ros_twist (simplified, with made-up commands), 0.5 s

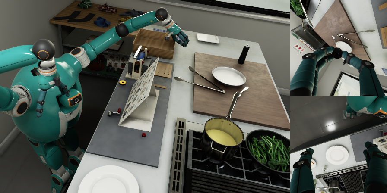R 277 -265 405, 0 0 -100, 0 100 0, 126, tips 0 -75 146, 12 74 147, -12 74 147. L 551 569 403, 60 33 -73, -78 43 -44, 16, tips 0 16 144, 12 -18 146, -12 -17 146. Base. Camera 870 -828 1078, -27 73 -62, 90 42 10

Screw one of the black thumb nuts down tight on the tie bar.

right_twist: {linear: {x: 0.000, y: 0.000, z: 0.000}, angular: {x: 0.00, y: 0.00, z: 0.00}}
right_gripper: {position: 0.126}
right_thumb: {thumb_x: 0.000, thumb_y: 0.000, thumb_z: 0.000}
right_index: {index_x: 0.000, index_y: 0.000, index_z: 0.000}
right_middle: {middle_x: 0.000, middle_y: 0.000, middle_z: 0.000}
left_twist: {linear: {x: -0.173, y: 0.161, z: -0.150}, angular: {x: -0.20, y: 0.55, z: 0.22}}
left_gripper: {position: 0.002}
left_thumb: {thumb_x: 0.000, thumb_y: 0.000, thumb_z: 0.000}
left_index: {index_x: 0.000, index_y: 0.000, index_z: 0.000}
left_middle: {middle_x: 0.000, middle_y: 0.000, middle_z: 0.000}
cmd_vel: {linear: {x: 0.000, y: 0.000}, angular: {z: 0.000}}
